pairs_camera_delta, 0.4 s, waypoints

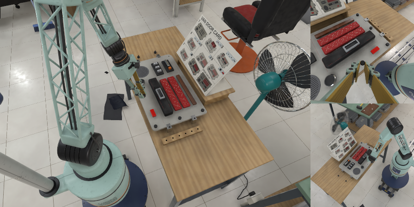R -82 -61 1159, 37 66 66, -40 75 -52, 18. Base. Camera 1036, 0 -57 -82

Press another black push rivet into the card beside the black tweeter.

position x=+0 y=+0 z=+0 rotation rx=+0.2 ry=+0.0 rz=-0.1 grip=-10 | base forward=+62 left=+0 turn_left=+0.0
